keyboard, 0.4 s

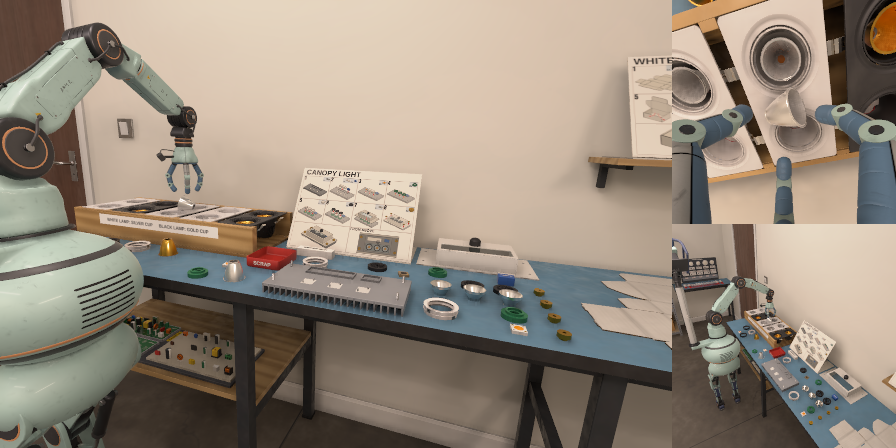R -542 173 1278, 0 100 0, -46 0 89, 72, tips 0 -44 147, 38 22 146, -38 22 147. Base. Camera 1150, 1 22 98, 100 -3 0

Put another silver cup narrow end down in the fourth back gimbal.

> a5 r1 q14
